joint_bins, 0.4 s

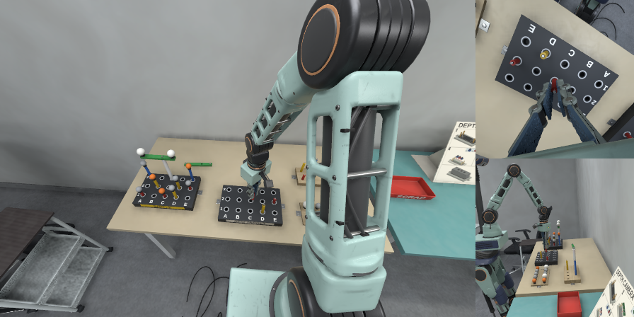R joints -7 29 10 126 -11 26 -19, 398 105 116, 0 0 -100, -70 71 0, 10. Torso joints 422. Base. Camera -1 140 758, 67 5 -74, 7 -100 0

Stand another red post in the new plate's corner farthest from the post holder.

80 138 124 124 128 122 172 0 128 128 128 128
